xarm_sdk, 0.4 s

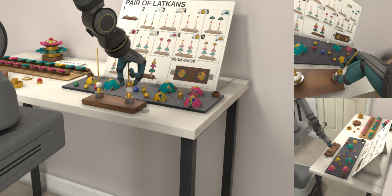R 454 -120 75, 19 25 -95, 74 -68 -3, 15, tips 13 20 105, 13 58 106, 5 36 60. Camera -422 -512 344, 89 35 -31, 36 -93 0
arm.set_servo_cartesian([454.5, -119.5, 75.4, -178.4, -18.1, 46.9])
arm.set_gripper_position(153)
arm.move_thumb(12.6, 19.6, 104.5)
arm.move_index(13.2, 57.5, 105.5)
arm.move_middle(5.3, 36.0, 59.6)

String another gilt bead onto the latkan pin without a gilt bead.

arm.set_servo_cartesian([448.3, -124.6, 106.7, -178.4, -18.1, 46.9])
arm.set_gripper_position(161)
arm.move_thumb(12.7, 19.4, 104.5)
arm.move_index(13.1, 58.7, 105.5)
arm.move_middle(5.3, 36.0, 62.1)
